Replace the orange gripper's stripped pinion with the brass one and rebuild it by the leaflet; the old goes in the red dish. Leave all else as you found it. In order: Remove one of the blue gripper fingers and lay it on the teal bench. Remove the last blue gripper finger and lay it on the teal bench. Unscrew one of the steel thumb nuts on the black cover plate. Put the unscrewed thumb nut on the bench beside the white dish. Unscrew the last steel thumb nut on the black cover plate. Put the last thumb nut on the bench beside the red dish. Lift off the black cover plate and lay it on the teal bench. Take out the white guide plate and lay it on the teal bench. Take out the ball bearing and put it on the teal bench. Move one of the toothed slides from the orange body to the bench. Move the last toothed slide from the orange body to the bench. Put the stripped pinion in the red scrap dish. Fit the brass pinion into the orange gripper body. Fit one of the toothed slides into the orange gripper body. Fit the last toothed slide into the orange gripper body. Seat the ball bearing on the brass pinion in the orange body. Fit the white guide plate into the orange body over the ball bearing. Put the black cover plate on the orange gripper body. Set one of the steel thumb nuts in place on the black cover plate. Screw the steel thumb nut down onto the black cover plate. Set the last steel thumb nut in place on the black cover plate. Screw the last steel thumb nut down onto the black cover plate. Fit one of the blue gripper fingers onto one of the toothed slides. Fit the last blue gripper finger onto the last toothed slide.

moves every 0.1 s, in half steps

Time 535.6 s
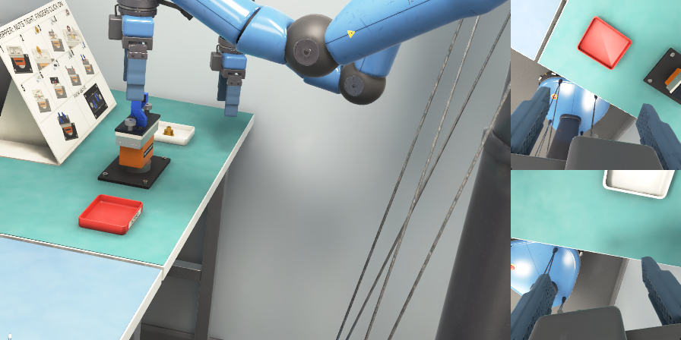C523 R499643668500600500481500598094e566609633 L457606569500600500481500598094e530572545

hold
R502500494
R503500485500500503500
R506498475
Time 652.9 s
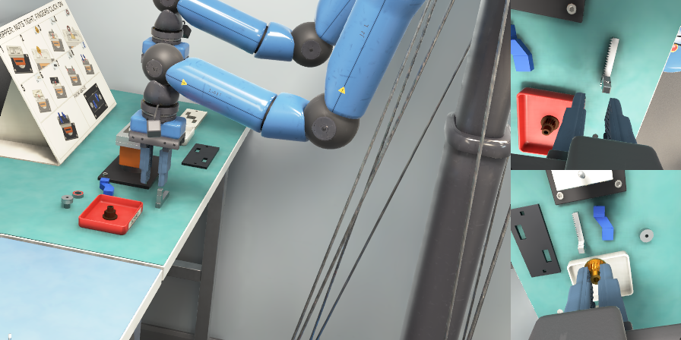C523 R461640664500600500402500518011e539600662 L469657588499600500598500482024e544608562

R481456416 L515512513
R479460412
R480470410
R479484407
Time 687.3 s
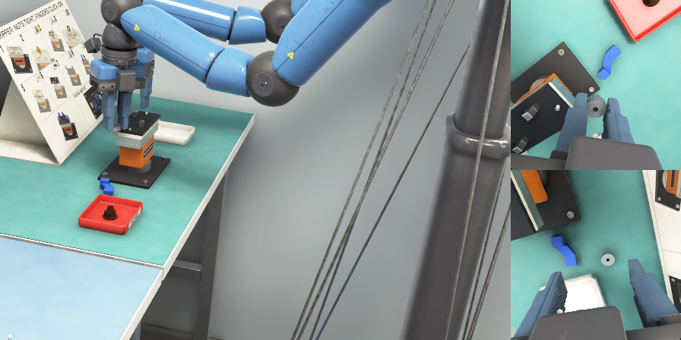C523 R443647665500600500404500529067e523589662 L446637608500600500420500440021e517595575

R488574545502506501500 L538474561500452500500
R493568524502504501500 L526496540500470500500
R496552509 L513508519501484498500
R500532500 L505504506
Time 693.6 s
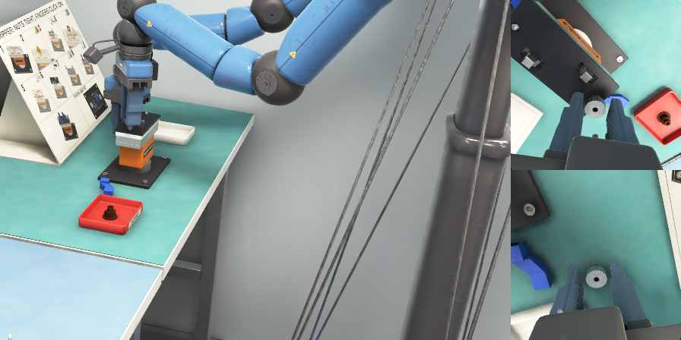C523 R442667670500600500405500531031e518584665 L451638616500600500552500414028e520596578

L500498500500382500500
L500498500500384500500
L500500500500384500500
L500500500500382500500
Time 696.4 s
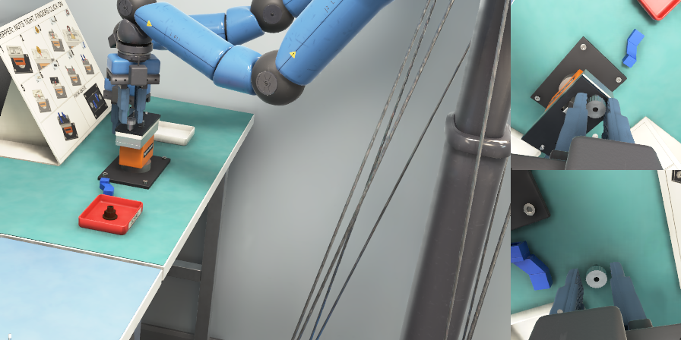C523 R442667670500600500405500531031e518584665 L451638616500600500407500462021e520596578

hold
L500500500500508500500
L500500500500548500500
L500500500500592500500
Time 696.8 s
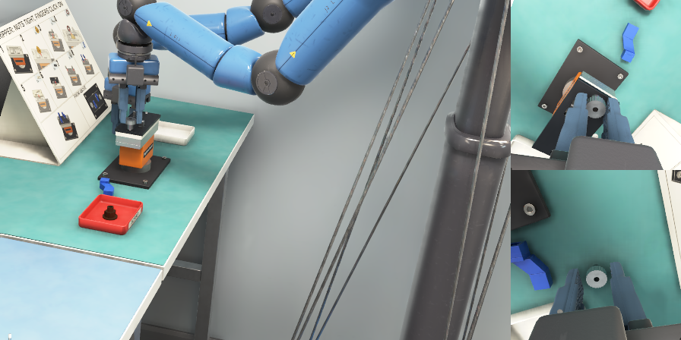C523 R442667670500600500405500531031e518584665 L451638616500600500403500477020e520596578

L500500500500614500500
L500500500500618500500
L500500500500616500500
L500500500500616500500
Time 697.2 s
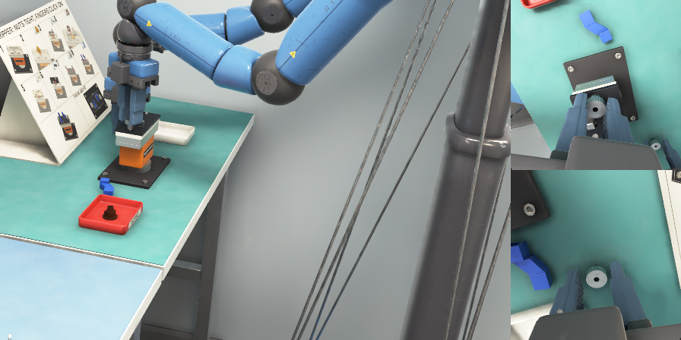C523 R442667670500600500405500531031e518584665 L451638616500600500421500561020e520596579

L500500500500616500500
L500500500500618500500
L500500500500618500500
L500500500500616500500
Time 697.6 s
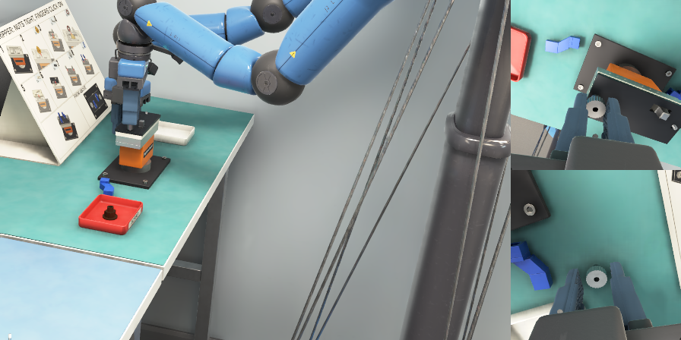C523 R442667670500600500405500531031e518584665 L451638616500600500509500600020e520596579

L500500500500616500500
L500500500500618500500
L500500500500618500500
L500500500500616500500
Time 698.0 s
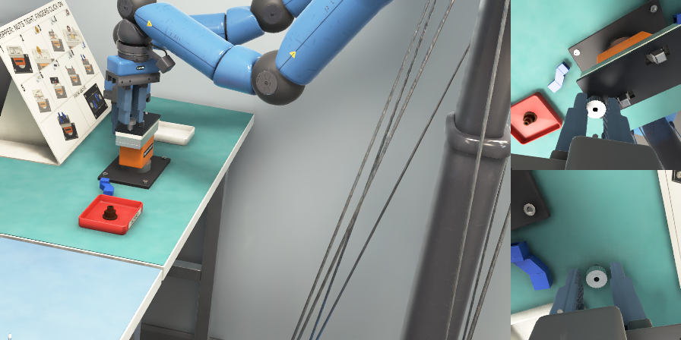C523 R442667670500600500405500531031e518584665 L451638616500600500583500555020e520596579

L500500500500616500500
L500500500500618500500
L500500500500618500500
L500500500500616500500
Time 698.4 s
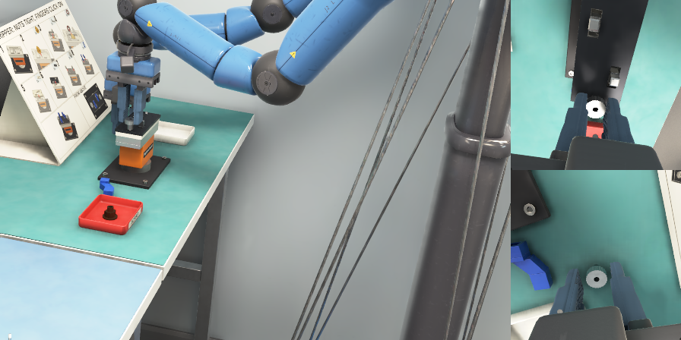C523 R442667670500600500405500531031e518584665 L451638616500600500598500480020e520596579

L500500500500616500500
L500500500500618500500
L500500500500618500500
L500500500500616500500
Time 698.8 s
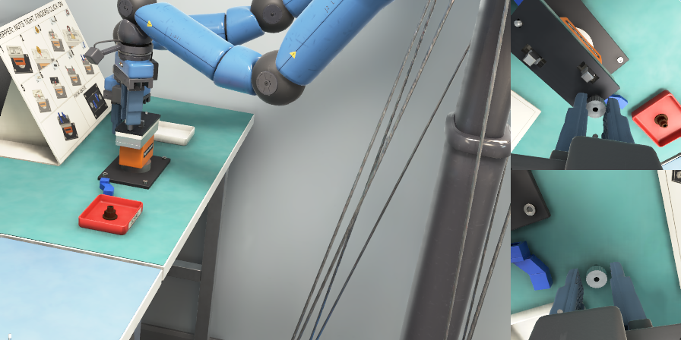C523 R442667670500600500405500531031e518584665 L451638616500600500535500406020e520596578

L500500500500616500500
L500500500500608500500
L500500500500568500500
L500500500500524500500
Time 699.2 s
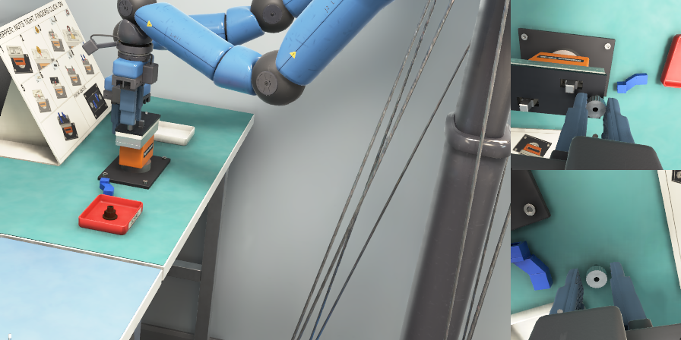C523 R442667670500600500405500531031e518584665 L451638616500600500473500404020e520596578

hold
hold
L500500500500500500510
L500500500500500500507
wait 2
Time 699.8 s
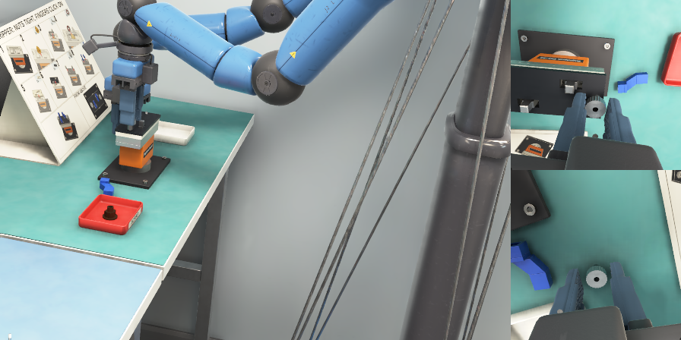C523 R442667670500600500405500531031e518584665 L451638616500600500472500404028e520596578

L500500500500490500500
L500498500500450500500
L501498498500406500500
L501498498500386500500
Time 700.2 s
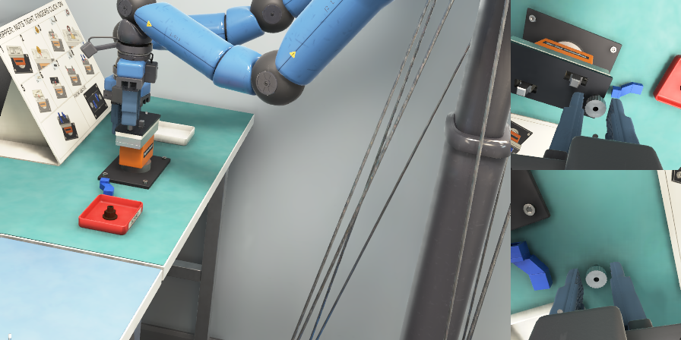C523 R441667670500600500405500531031e518584665 L451638616500600500510500400027e520596578

L502500501500384500500
L502500501500384500500
L500500500500384500500
L500500500500382500500
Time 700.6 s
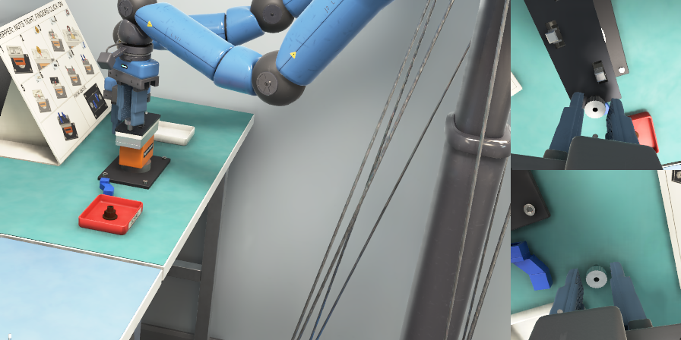C523 R442667670500600500405500531031e518584665 L451638616500600500577500436027e520596578

L500498500500382500500
L500498500500384500500
L500500500500384500500
L501500498501382498500
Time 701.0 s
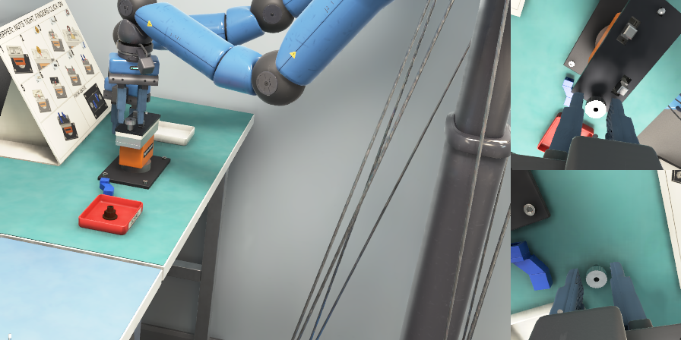C523 R442667670500600500405500531031e518584665 L451638616500600500595500531027e520596578

L501500498501382498500
L500500500500384500500
L502498501500384500500
L502498501500384500500
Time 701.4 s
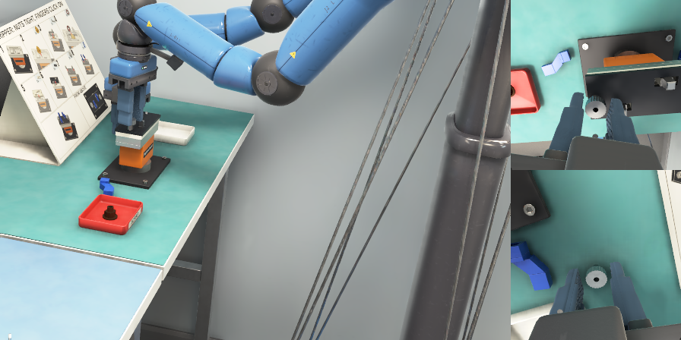C523 R441667670500600500405500531031e518584665 L451638616500600500535500594027e520596578

L500500500500382500500
L500500500500382500500
L500498500500384500500
L500498500500384500500
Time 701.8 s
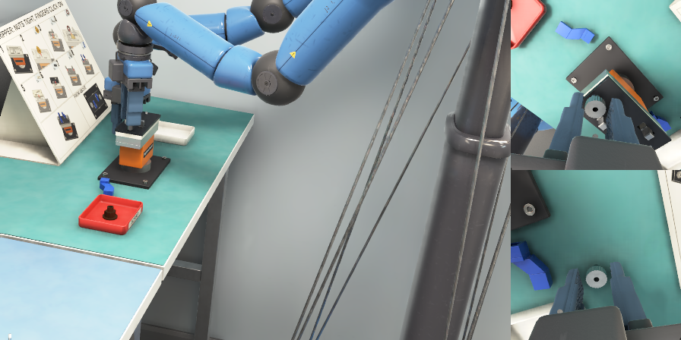C523 R442667670500600500405500531031e518584665 L451638616500600500458500591027e520596579

L500500500500384500500
L501500498500382500500
L501500498500382500500
L500500500502384501500
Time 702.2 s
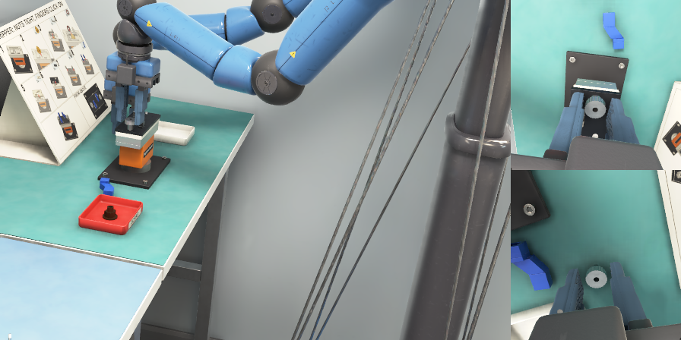C523 R441667670500600500405500531031e518584665 L451638616500600500401500513027e520596578

L500498500502392501500
L502498501500432500500
hold
L500500500
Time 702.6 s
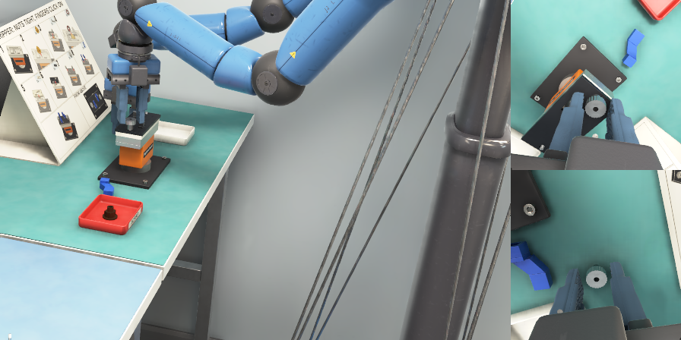C523 R442667670500600500405500531031e518584665 L451638616500600500408500462027e520596578

L500500500500500500500
hold
hold
L501500498500500500473
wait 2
L500498500
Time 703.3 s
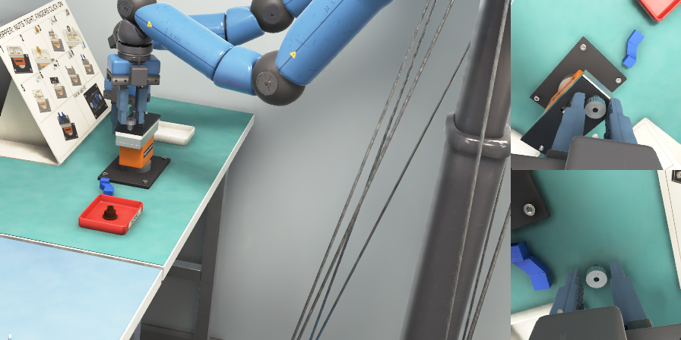C523 R442667670500600500405500531031e518584665 L451638616500600500408500462022e520596578

hold
hold
L500498500500508500500
L500498500500550500500
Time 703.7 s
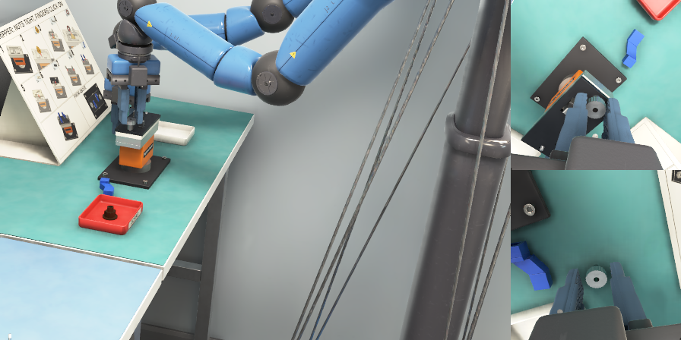C523 R442667670500600500405500531031e518584665 L451638616500600500407500464021e520596578

L500498500500594500500
L500498500500614500500
L500498500500616500500
L500498500500616500500
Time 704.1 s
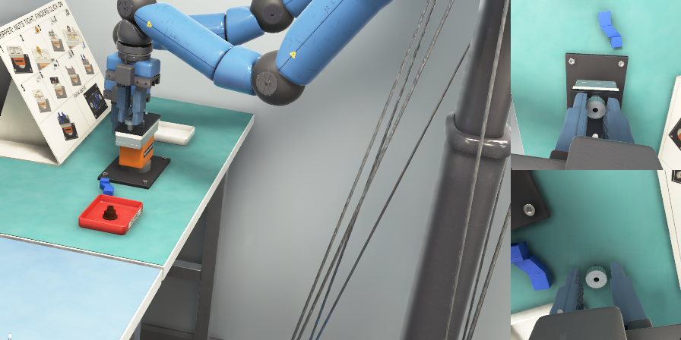C523 R441667670500600500405500531031e518584665 L451638616500600500405500531021e520596578

L500498500500618500500
L502498501500618500500
L502498501500616500500
L502498501500616500500
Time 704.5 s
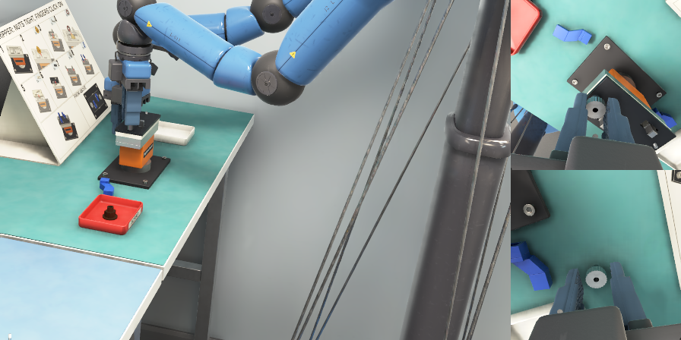C523 R441667670500600500405500531031e518584665 L451638616500600500475500597021e520596578

L500498500500618500500
L501498498500618500500
L501498498500616500500
L501498498500616500500
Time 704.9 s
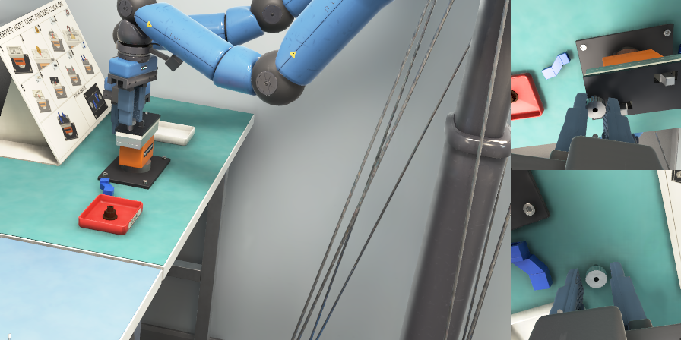C523 R441667670500600500405500531031e518584665 L451638616500600500561500580021e520596578

L501498498500616500500
L501498498500618500500
L501498498500618500500
L500498500500616500500
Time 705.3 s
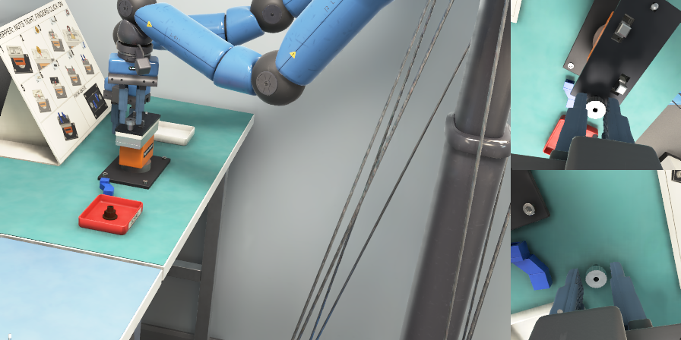C523 R441667670500600500405500531031e518584665 L451638616500600500599500513021e520596578

L500498500500616500500
L500498500500618500500
L501498498500618500500
L500498500500618500500
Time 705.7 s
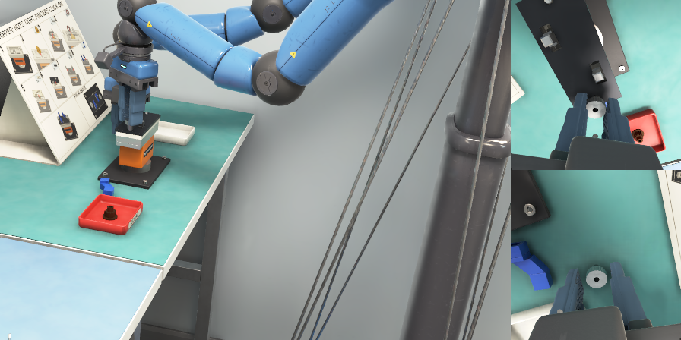C523 R442667670500600500405500531031e518584665 L451638616500600500564500423021e520596578

L500498500500616500500
L500498500500616500500
L500498500500610500500
L500498500500568500500
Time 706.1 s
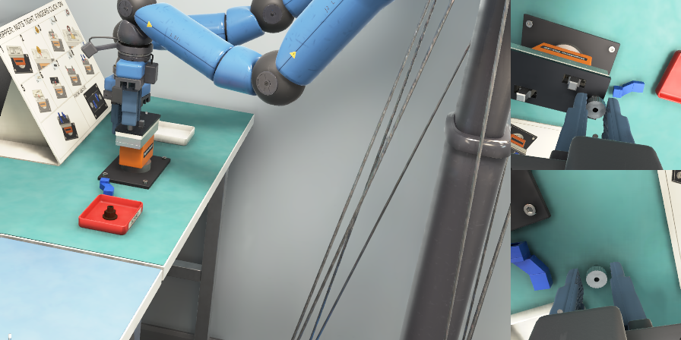C523 R442667670500600500405500531031e518584665 L451638616500600500483500402021e520596578

L500498500500522500500
hold
hold
L500498500500500500510
L500498500500500500507
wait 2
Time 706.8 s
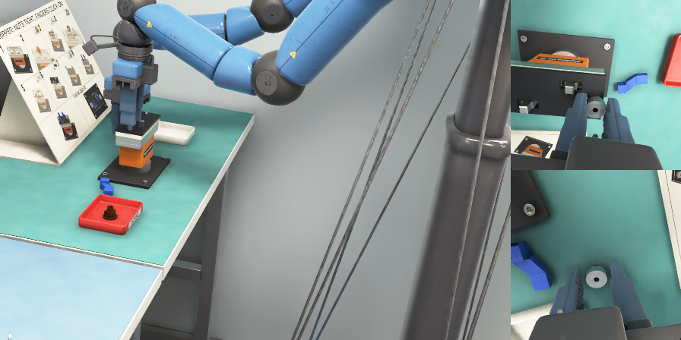C523 R442667670500600500405500531031e518584665 L451638616500600500473500404021e520596578

hold
hold
L501500498500474500500
L501500498500426500500
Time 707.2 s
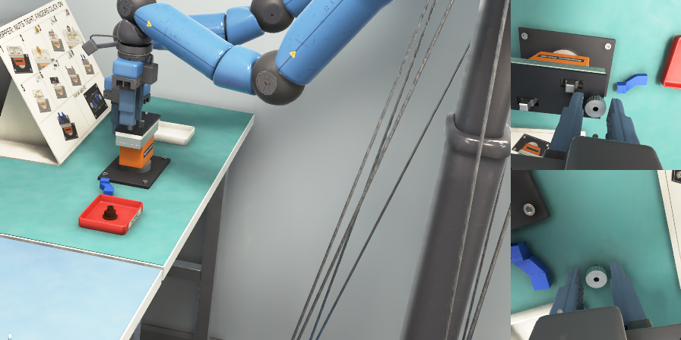C523 R441667670500600500405500531031e518584665 L451638616500600500476500403028e520596578

L500500500500394500500
L500500500500384500500
L502500501500382500500
L502500501500384500500
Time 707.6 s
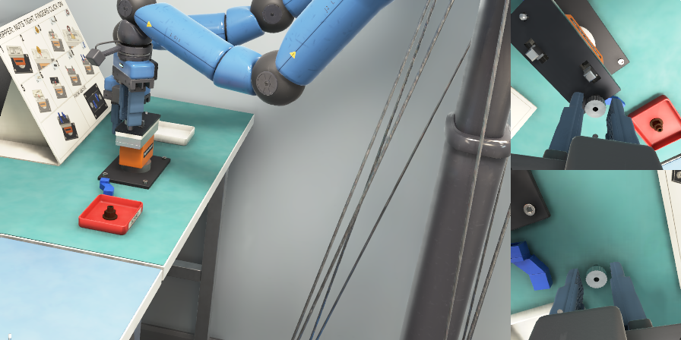C523 R441667670500600500405500531031e518584665 L451638616500600500561500421028e520596578

L500498500500384500500
L501498498500384500500
L500500500500382500500
L500500500500382500500
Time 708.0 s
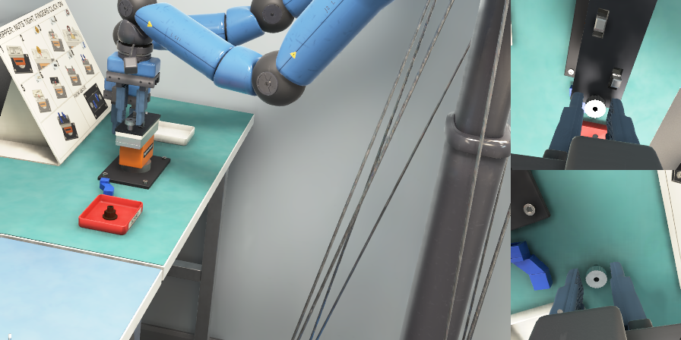C523 R442667670500600500405500531031e518584665 L451638616500600500600500499028e520596578

L500498500500384500500
L500500500500384500500
L500500500501384498500
L503498500501382498500
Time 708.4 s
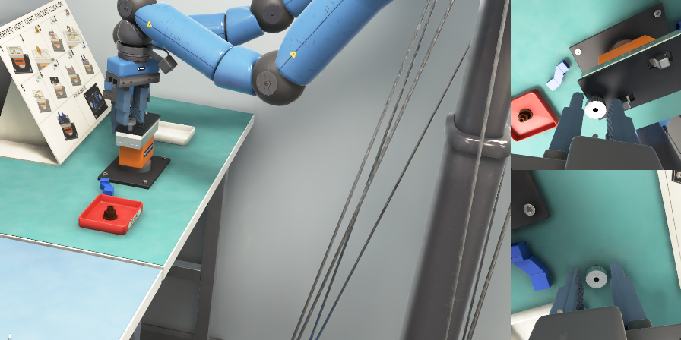C523 R442667670500600500405500531031e518584665 L451638616500600500572500569028e520596578

L501498498500382500500
L500500500500384500500
L500500500500384500500
L500500500500382500500
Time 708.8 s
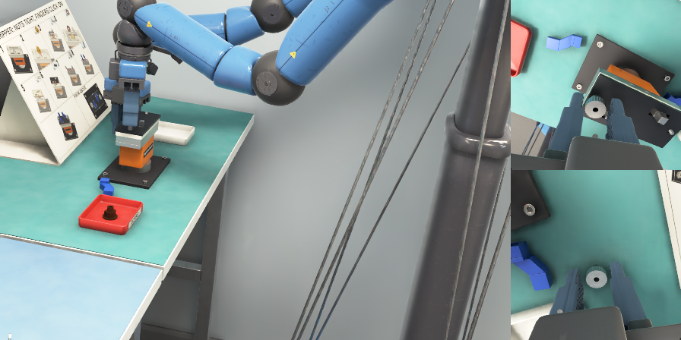C523 R442667670500600500405500531031e518584665 L451638616500600500491500600028e520596578

L502500501500384500500
L502498501500384500500
L500498500500384500500
L500500500500382500500
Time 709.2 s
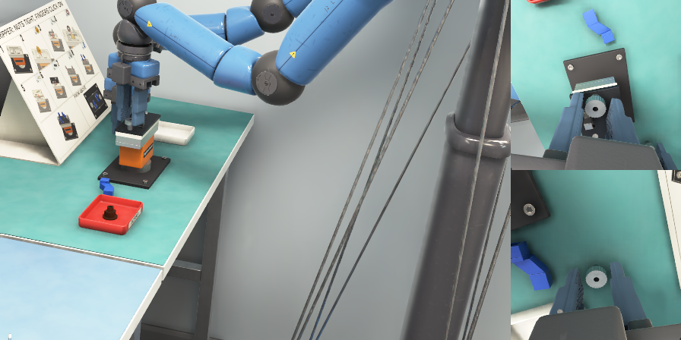C523 R442667670500600500405500531031e518584665 L451638616500600500411500546028e520596579

L501500498500408500500
L501498498500458500500
L500498500500490500500
hold
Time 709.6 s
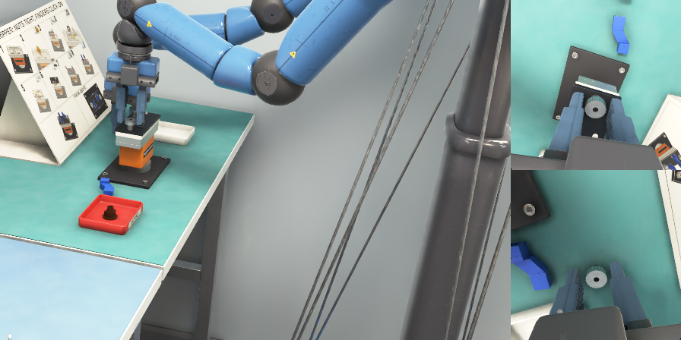C523 R442667670500600500405500531031e518584665 L451638616500600500400500505028e520596578

hold
L500500500500502500472
hold
hold
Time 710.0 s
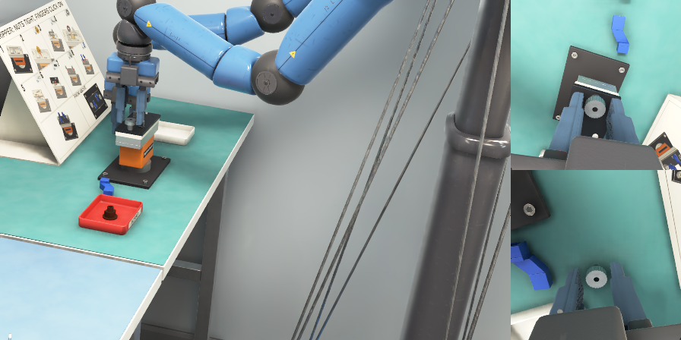C523 R442667670500600500405500531031e518584665 L451638616500600500400500506028e520596579

hold
hold
hold
L500500500502526501500
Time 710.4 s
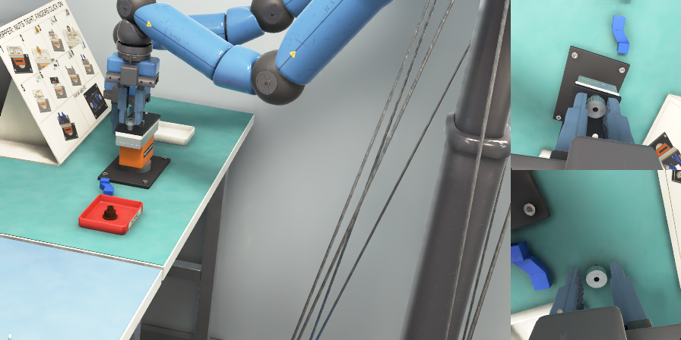C523 R442667670500600500405500531031e518584665 L451638616500600500400500506021e520596579

L500500500502574501500
L500500500500606500500
L500500500499616502500
L500500500499616502500
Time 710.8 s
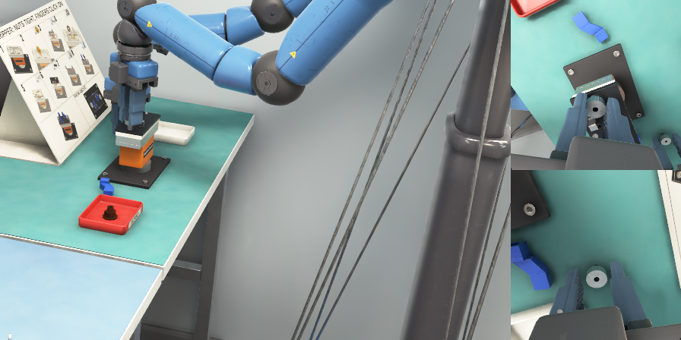C523 R442667670500600500405500531031e518584665 L451638616500600500436500577021e520596578

L500500500500616500500
L500500500500618500500
L500500500500618500500
L500500500500616500500
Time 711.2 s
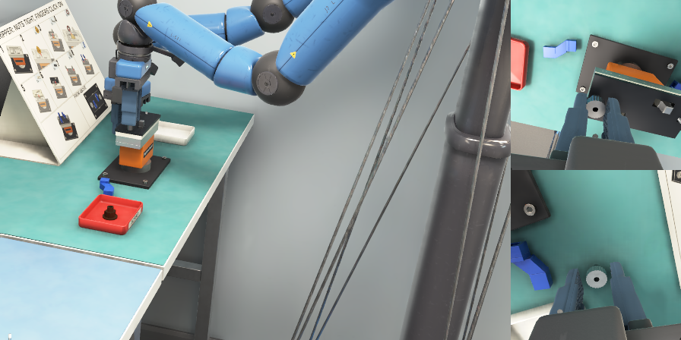C523 R442667670500600500405500531031e518584665 L451638616500600500520500598021e520596578

L500500500500616500500
L500500500500616500500
L500500500500618500500
L500500500500618500500
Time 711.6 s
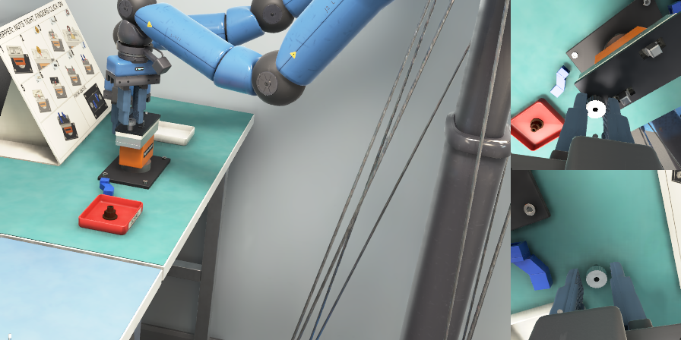C523 R442667670500600500405500531031e518584665 L451638616500600500589500545021e520596578

L500500500500616500500
L500500500500616500500
L500500500500618500500
L500500500500618500500
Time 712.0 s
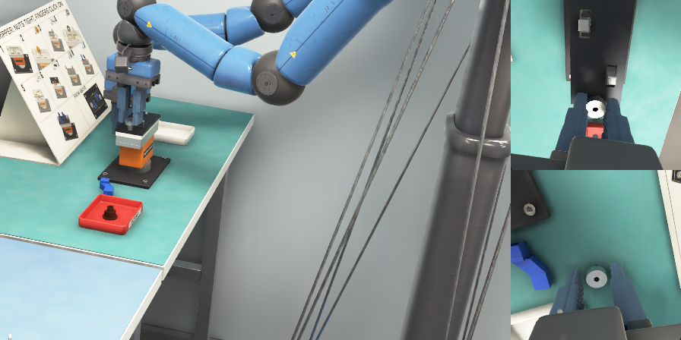C523 R442667670500600500405500531031e518584665 L451639616500600500591500459021e520596578

L500500500500616500500
L500500500500616500500
L500500500500618500500
L500500500500618500500
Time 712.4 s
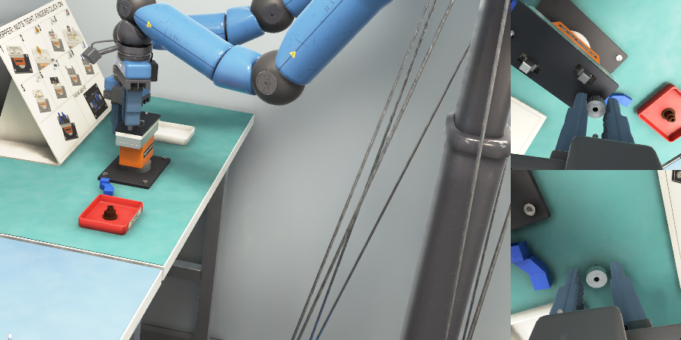C523 R442667670500600500405500531031e518584665 L451639616500600500525500403021e520596578

L500500500500616500500
L500500500500590500500
L500500500500544500500
hold
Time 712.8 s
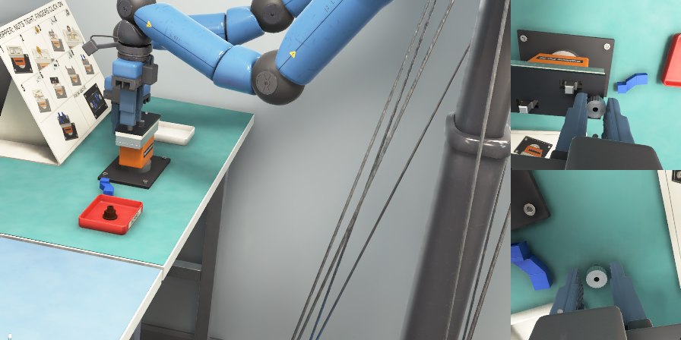C523 R442667670500600500405500531031e518584665 L451639616500600500473500404021e520596579

hold
L500500500502500501510
L500500500502500501507
hold
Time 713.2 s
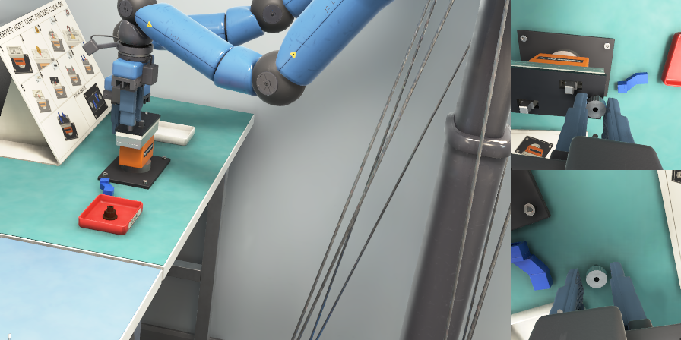C523 R442667670500600500405500531031e518584665 L451639616500600500472500404021e520596578

hold
hold
hold
L501498498500490500500
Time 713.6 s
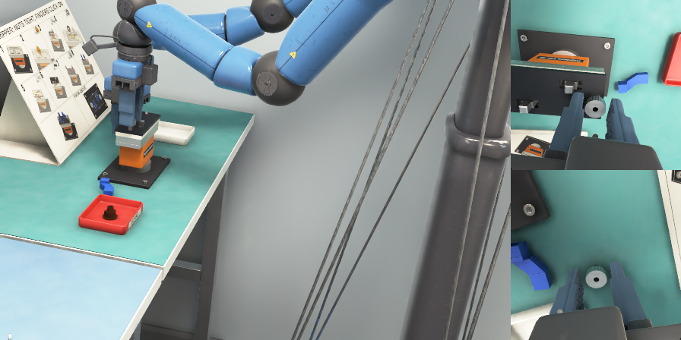C523 R441667670500600500405500531031e518584665 L451639616500600500474500404028e520596578

L503498500500450500500
L502500501500406500500
L500500500500388500500
L500498500500384500500
